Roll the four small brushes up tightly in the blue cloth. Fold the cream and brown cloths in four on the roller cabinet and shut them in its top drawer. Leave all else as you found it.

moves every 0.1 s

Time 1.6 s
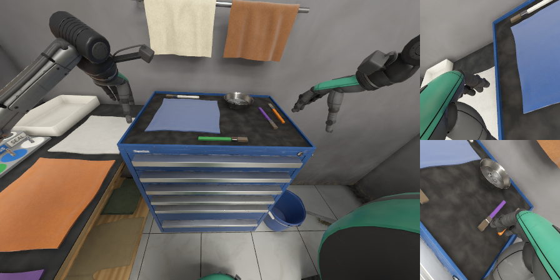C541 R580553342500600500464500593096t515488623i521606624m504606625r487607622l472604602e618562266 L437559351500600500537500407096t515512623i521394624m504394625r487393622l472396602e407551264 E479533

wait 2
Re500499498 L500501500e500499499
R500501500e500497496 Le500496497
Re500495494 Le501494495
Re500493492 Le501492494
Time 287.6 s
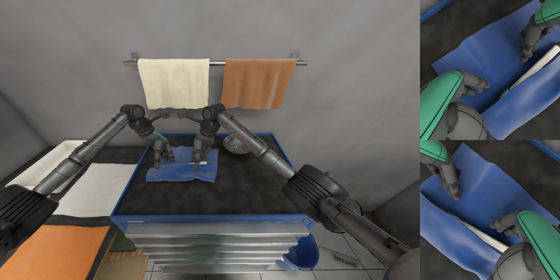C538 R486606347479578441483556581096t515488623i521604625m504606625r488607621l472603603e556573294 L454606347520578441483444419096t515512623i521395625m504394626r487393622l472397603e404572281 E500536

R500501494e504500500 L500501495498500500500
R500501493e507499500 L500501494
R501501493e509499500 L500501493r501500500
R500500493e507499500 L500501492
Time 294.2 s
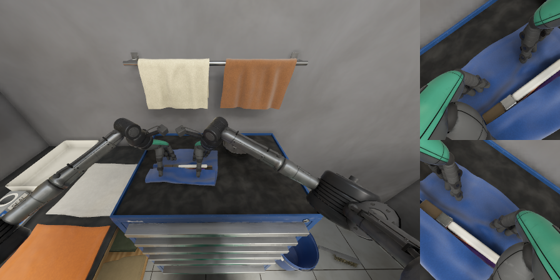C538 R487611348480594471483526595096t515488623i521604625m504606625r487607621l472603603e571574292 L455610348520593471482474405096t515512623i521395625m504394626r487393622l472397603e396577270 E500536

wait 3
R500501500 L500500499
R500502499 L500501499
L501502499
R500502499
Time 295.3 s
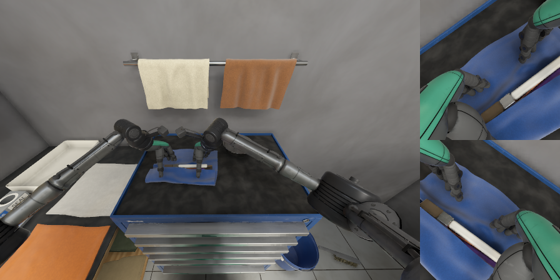C538 R487611348480594472483525595096t515488623i521604625m504606625r487608622l472603603e571575291 L456611348520594471482475405096t515512623i521395625m504393625r487393621l472397603e396577269 E500536

Rm499500500r501499500
Lm500500499
hold
Rr500499500
R500501500
Lm500501501r499501500
hold
Rr499499500
R500501501 L500501501
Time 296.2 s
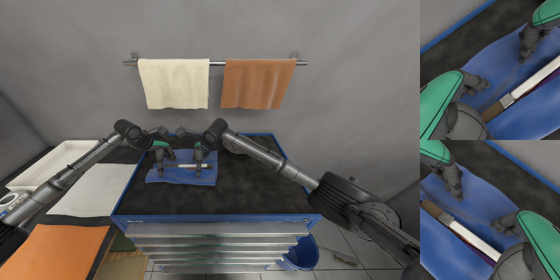C538 R487611348480594472483525595096t515488623i521604625m504606625r488607621l472603603e571575291 L456611348520594471482475405096t515512623i521395625m504394625r488393621l472397603e396577269 E500536

R500502505 L500502505m499500500
R500502508 L500502508
R500503510 L500502510
R500503510m500502500 L500503510r500499501
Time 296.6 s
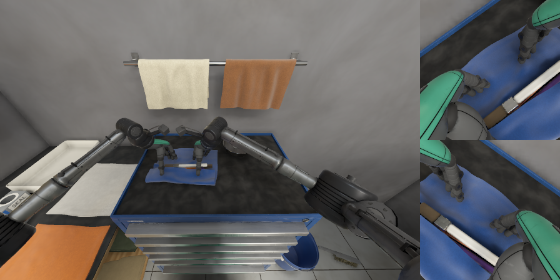C538 R487611351480594472483525595096t515488623i521604625m504605625r488605622l472603603e570574292 L456611351520594471482475405096t515512623i521395625m504395625r488395622l472397603e397577271 E500536

R500504510r499502500 L500504510
R500504510 L500504510m500498500r499498500
R500504510 L500504510
R500505511m500503500r499503500 L500505510m500498500r498497499
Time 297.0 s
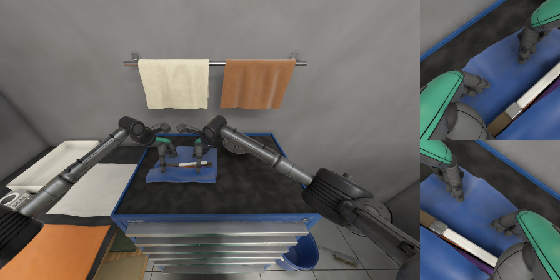C538 R487611355480594472483524595096t515488623i521604625m504605625r488605622l472603603e568573294 L456611355520594472482475405096t515512623i521395625m504395625r488395622l472397603e399577274 E500536

R500505511 L500505511m500498500r498497499
R500505511m500503500 L500505511m500497500r498496499
R500505511m499503500 L499505511
R501505511r499503499 L499505510
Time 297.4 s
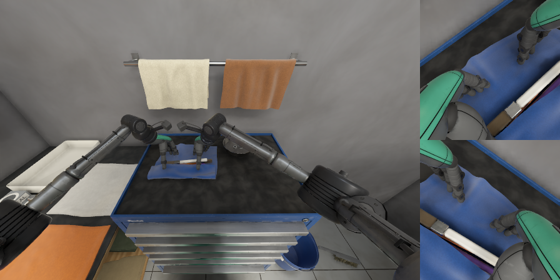C538 R487611359480594473483524596096t515488623i521604625m504606625r488606622l472603603e566572295 L456611359520594472482476405096t515512623i521395625m504394625r488393622l472397603e402577276 E500536

R501506511 L500505511r499497499
R501506511 L500505511
R500506511 L500506511
R500505509m499503500 L499505509
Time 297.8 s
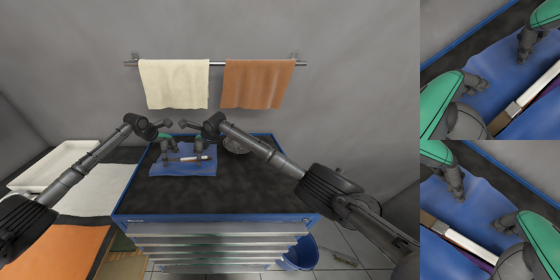C538 R487611363479594473483524596096t515488623i521604625m504606625r488607622l472603603e563571296 L456611363520594472482476405096t515512623i521395625m505394625r488392621l472397603e404576279 E500536

R500505506
Lm499497500r499499500
hold
hold
Lm498498499
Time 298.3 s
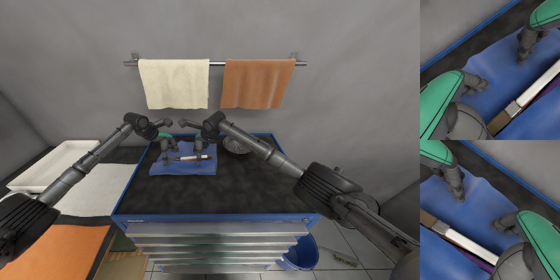C538 R486611363479594473483524596096t515488623i521604625m504606626r488608622l472603603e563571296 L456611363520594473482476405096t515512623i521395625m504393625r488392621l472397603e405576279 E500536

Rr499501500 Lr499500500
hold
hold
Rm498503499 Lm499498500
Rr499501499 L500505501
Rr499500499
Rm499502500 Lr499500500
hold
hold
Rr499500501 Lm500498501r499500500
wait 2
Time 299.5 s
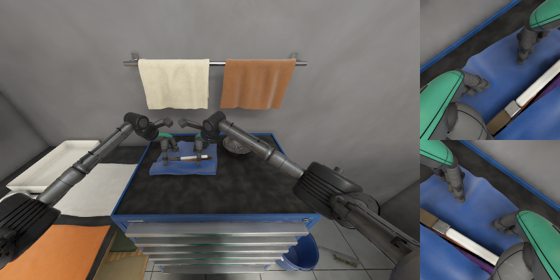C538 R486611363479594473483524596096t515488623i521604625m504607625r487607622l472603603e563571296 L456611363520594473482476405096t515512623i521395625m504394626r487393621l472397603e405576279 E500536

Lm500498500
Rm500501500
Lr499501501
hold
hold
hold
hold
Lm500498499
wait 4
Lr499500500
hold
R500501498502500500500
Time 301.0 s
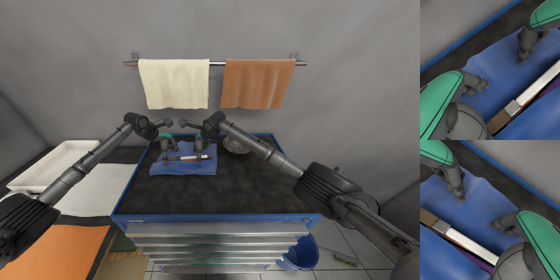C538 R486611363479594473483524596096t515488623i521604625m504607625r487607622l472603603e563571296 L456611363520594473482476405096t515512623i521395625m504393625r488393622l472397603e405576279 E500536

R499497495506501499500
R495496492508502498500
R491498490508503496500m500499500 Lm499498500
R488502488507504495500r501500500
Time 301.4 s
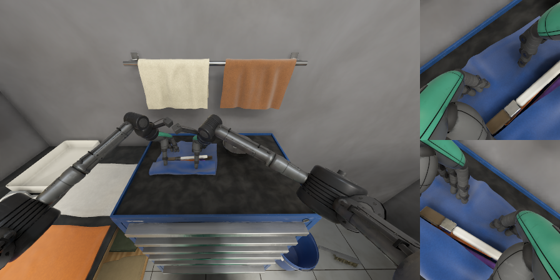C538 R484611360483597485487513598096t515488623i521604625m504607625r486607622l472603603e565572294 L456611363520594473483476404096t515512623i521395625m504393625r488394622l472397603e404576279 E500536

R487504487507504495500 Lm499499501
R488505487507504495500
R490505489507504495500
R492505491505502496500
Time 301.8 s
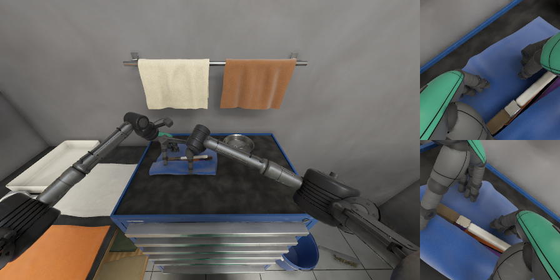C538 R480612355489599495493504600096t515488623i521604625m504607625r487607622l472603603e563574294 L456611363520594473482476404096t515512623i521395625m504394626r487394622l472397603e405576279 E500536

R495505494502501497500 Lr499499499
R498505496
R499505496499500499500
R499503496498500499500 Lm499499500
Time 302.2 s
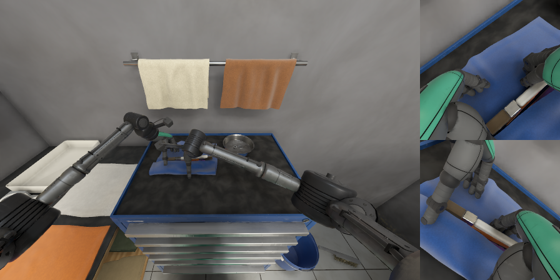C538 R479614353491600496494504600096t515488623i521604625m504607625r487607622l472603603e562575293 L456611363520594473482476405096t515512623i521395625m504394626r487393621l472397603e405576279 E500536

R499501495496500499500 Lr499499500
R499499495495500499500
R499498494495500499500
R500498495496501499500
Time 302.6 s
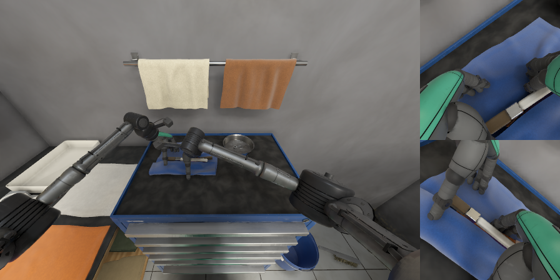C538 R479614350493599490494510599096t515488623i521604625m504607625r487607622l472603603e561575293 L456611363520594473482476405096t515512623i521395625m504394625r487393621l472397603e405576279 E500536

R500498495496501500500
R500498495495501500500m501499500 Lr499499501
R499498494495500499500
R499498494495500499500m500499500 Lm499499500r500499500
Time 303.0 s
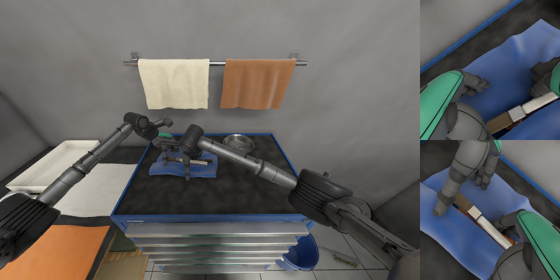C538 R479613348493598484495516599096t515488623i521604625m504607625r487607622l472603603e560574294 L456611363520594473482476404096t515512623i521395625m504394625r487393622l472397603e405576279 E500536

R499498495495500499500 Lr500499500
R499498495494501500500
R499498495494501500500
R500498495494501500500m500499501
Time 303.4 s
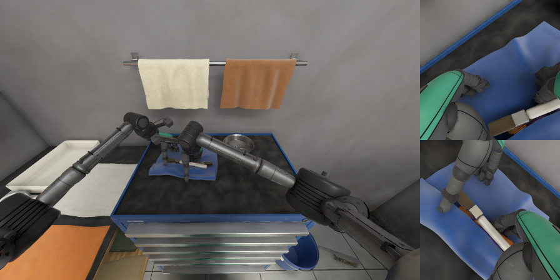C538 R479612345493597476496524597096t515488623i521604625m504607625r487607622l472603603e558574294 L456611363520594473482476404096t515512623i521395625m504394625r487393622l472397603e405576279 E500536

R500497496495501499500 Lm499499499
R500497496494501499500
R499498495494500500500e498496503 Lr500499499
R500498495494500500500m500499500
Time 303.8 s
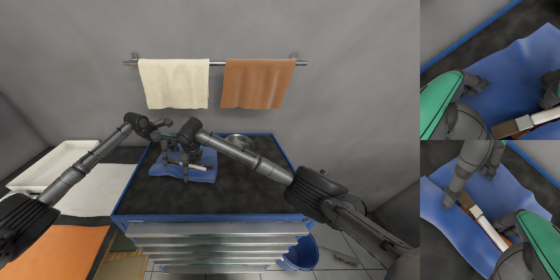C538 R479610342493595469497531595096t515488623i521604625m504607626r487607622l472603603e557573295 L456611363520594473483476404096t515512623i521395625m504394625r488393621l472397603e405576279 E500536

R500498495495501500500 Lm500499500
R500498495494501500500 Lr499499500
R499498495494501499500 Lm500499501
R499498495494501499500m500498500
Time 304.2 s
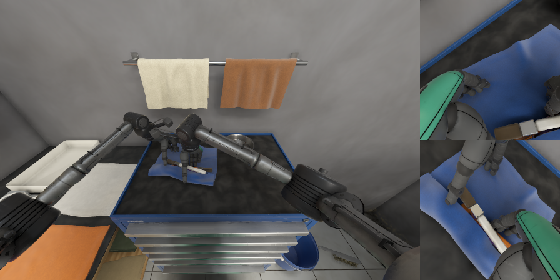C538 R478609340493592462498538592096t515488623i521604625m504607625r487607622l472603603e556572295 L456611363520594473483476404096t515512623i521395625m504394625r488393621l472397603e405576279 E500536

R500498495495501499500
R500499496496500500500
hold
Rm500501500
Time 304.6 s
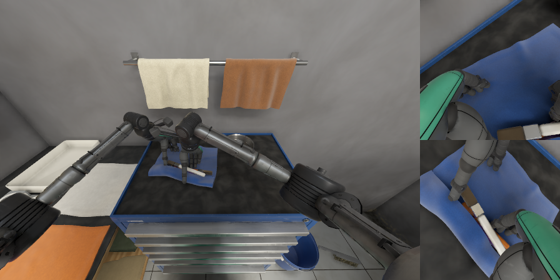C538 R478609338493590458498542591096t515488623i521604625m504606625r487607622l472603603e555572295 L456611363520594473483476404096t515512623i521395625m504394625r488393621l472397603e405576279 E500536

R500500501
hold
hold
Lr498499500
R500501502
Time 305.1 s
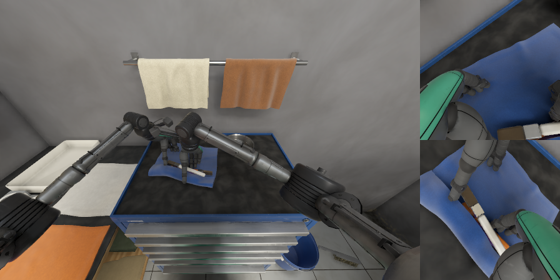C538 R478608338493590458498542591096t515488623i521604625m504606625r487607622l472603603e555572295 L456611363520594473483476404096t515512623i521395625m504394625r488393621l472397603e405576279 E500536

hold
hold
hold
Lr499499501
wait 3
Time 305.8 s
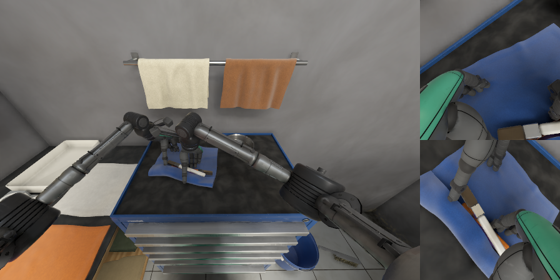C538 R478609338493590458498542591096t515488623i521604625m504606625r487607622l472603603e555572295 L456611363520594473483476404096t515512623i521395625m504394625r488393622l472397603e405576279 E500536

Lr499499499
hold
hold
Rm499500500
hold
hold
Lr498499500
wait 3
Rm501500499
hold
Rm501500500
hold
Rm500500501
hold
Lr499499499
hold
Rm499500500
Lm500499500
Lr499500500
hold
Lr499500501
hold
hold
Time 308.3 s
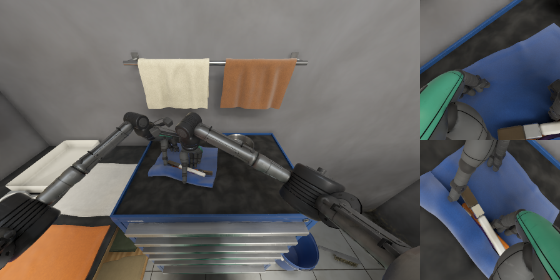C538 R478609338493590458498542591096t515488623i521604625m504606625r487607622l472603603e555572295 L456611363520594473483476404096t515512623i521395625m504394625r487393622l472397603e405576279 E500536

hold
hold
Rm501500499
hold
hold
hold
Rm500500501
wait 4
Rm499500500
hold
hold
hold
Lm499498500r499500500
hold
hold
Lr500501500
hold
hold
hold
Rm501500499
Lr500501501
hold
hold
Rm500500501
hold
hold
hold
Rm499500500
hold
hold
R499498502501500500500 L499501498
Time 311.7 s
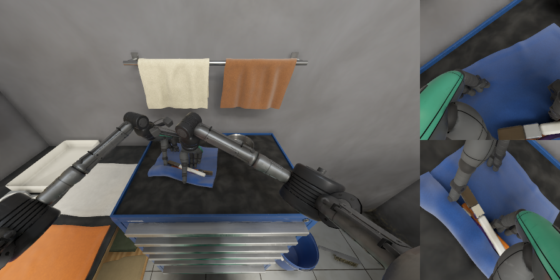C538 R478609338493591458498542591096t515488623i521604625m504606625r487607622l472603603e555572295 L456611363520594473482476404096t515512623i521395625m504394625r488393622l472397603e405576279 E500536

R499495502503500500500 L498497497498500500500
R499492502504500500500 L497494496499500500500
R499492502504500500500 L497491496
R499492501504500500500 L497489496m500501500
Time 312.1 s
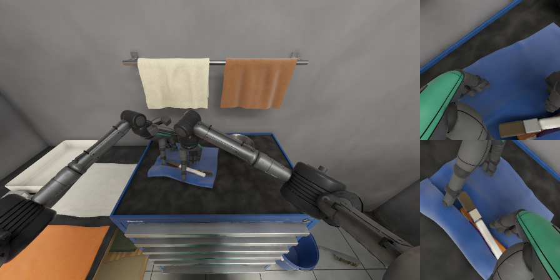C538 R478606339493593463498537593096t515488623i521604625m504606625r487607622l472603603e555571295 L455609361520594472483475405096t515512623i521395625m503392625r488394622l472397603e403576278 E500536

R500493501504500500500 L498489497500500500500r500499500
L499493498
R500499501 Lm501501500
hold
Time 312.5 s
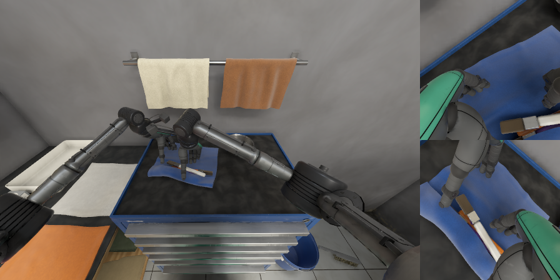C538 R478605340493594465498535594096t515488623i521604625m504606625r487607622l472603603e556570296 L454606361520594472483475405096t515512623i521395625m504393625r488393622l472397603e402575278 E500536

hold
hold
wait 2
R500499499
R500499498
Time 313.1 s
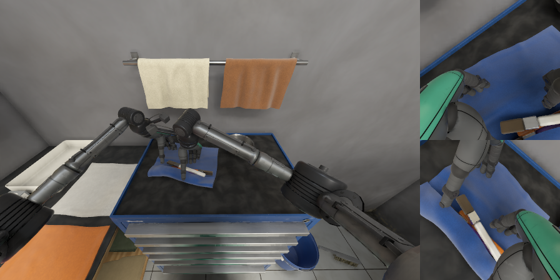C538 R478604340493594465498535594096t515488623i521604625m504606625r487607622l472603603e556570295 L454606361520594472483475405096t515512623i521395625m504393625r488393622l472397603e403575278 E500536

hold
hold
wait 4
R500501502504504499500t500510502i500497501m500497500r500496500l500497502 L496499497499501501500
R499502503507507498500t500515502i500491501m500491500r500491500l500493504 L492497495498502502500
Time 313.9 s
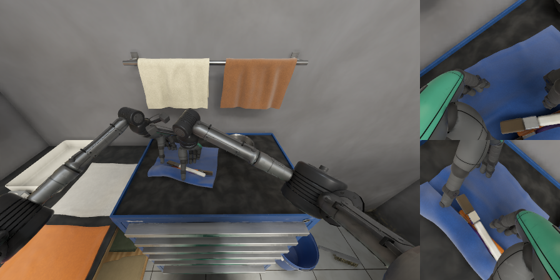C538 R478605340493594467500533594096t515490623i521604625m504606625r487606622l472603603e556571295 L454606360520594471482475405096t515512623i521395625m504393625r488393622l472397603e402575278 E500536

R498503503509509497500t500517501i500489500m500488500r500488500l500490505 L489496494498502503500
R497502503509509497500t500513500i500490499m500488500r500489500l500490504 L489496494498502503500
R497502504508509497500t500511500i500491499m500488500r500488500l500490503 L490496494497502503500
R498503504508508497500t500513500i500488500m500488500r500488500l500490502 L490496494497502503500
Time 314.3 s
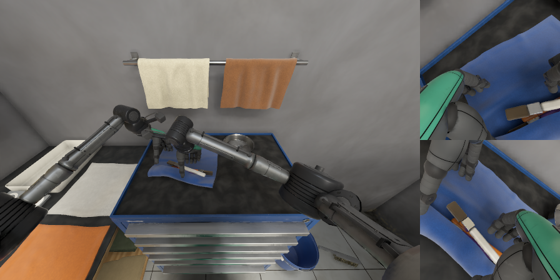C538 R477606342494598479514521597067t515508624i521590625m504591625r488592622l472590609e554571295 L450605358515594468480471406096t515512623i521395625m504393625r488393622l472397603e401573277 E500536

R498503505509508496500t500509500i500487500m500488500r500488500l500488501 L490497494497502504500
R498503504509509496500i500487500m500488500r500488500l500488500 L490497494497502504500
R498502504508509497500t500503500i500493500m500488500r500488500l500491500 L491497494497502503500
R498502503507508498500i500495500m500495500r500495500l500497500 L492498494497502503500
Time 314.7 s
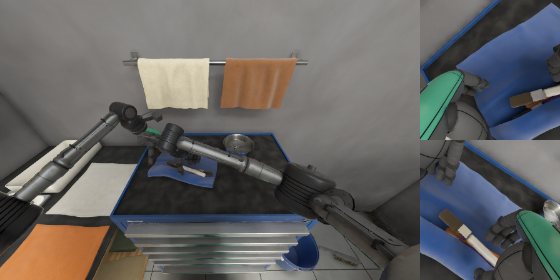C538 R476607344497600491526509596043t515517624i521575625m504576625r488576622l472576609e551571295 L445604355510593464480466408096t515512623i521395625m504393625r488393622l472397603e399571277 E500536

R499502503506507498500t500503500i500497500m500496500r500496500l500498500 L494499494497501502500
R499502503506507498500t500503500 L495500493498501502500
R499502503505508498500t500501500i500499500m500499500 L497501493
R499501502505508498500t500506499i500497499m500498499e491496500 L498502493499500500500
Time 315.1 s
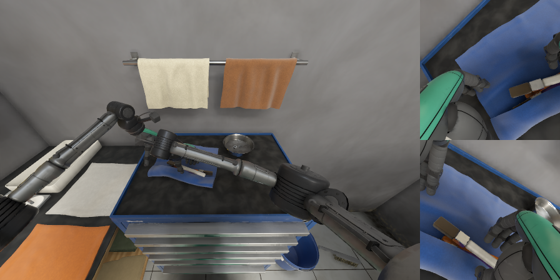C538 R476608346500600500536501593036t515520624i521572625m504572625r488572622l472574609e547571295 L443604353507592461479463409096t515512623i521395625m504393625r488393622l472397603e398571276 E500536

R499502502505507498500t500501500i500499500m500499500 L499502493498500500500
R499502502504506498500t500506499i500498500m500498500e494493502 L500502493498500500500
R499504502502504499500t500499501i500501501m500500501 L500503493
R500503501t500499500m500501500e499493503 L500503493499500500500
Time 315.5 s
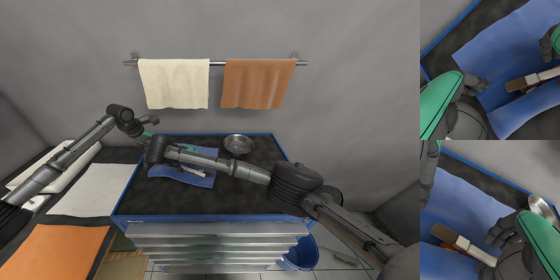C538 R476609347502600505544495590031t515524624i521570625m504570625r488572622l472574609e544569295 L443605350507591459479461410096t515512623i521395625m504393625r488393622l472397603e397571275 E500536

R500504500e502494503 L499502493498500500500
R501504500e502493503 L499502492
R501505500e501496502 L499503492
R500504500e501495502 L500501494499500500500
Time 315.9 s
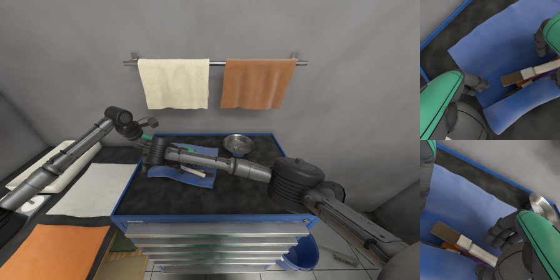C538 R476611347502600505544495590034t515522624i521571626m504572625r488572622l472574609e545567296 L442606347507590458479460411096t515512623i521395625m504393625r488393622l472397603e395572273 E500536

R500504500 L500501496
hold
Rt500499501
hold
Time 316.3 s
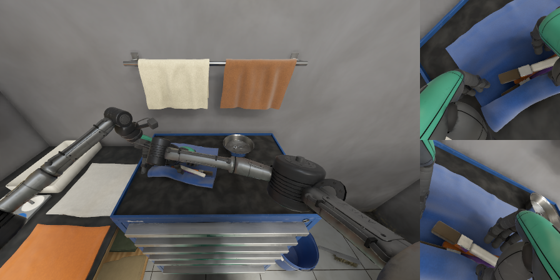C538 R476612347502600505544495590034t515523624i521571626m504572625r488572622l472574609e545566297 L442606346507590457479459411096t515512623i521395625m504393625r488393622l472397603e395572273 E500536

hold
hold
R500502500t500501500i500499500r500495500l500495500 L499500501
R500500500t500505499i500496499m500499500r500493500l500494500 L497499501
R500498500500500499500t500502500i500497500m500498500r500498500l500499500e500495502 L495498500
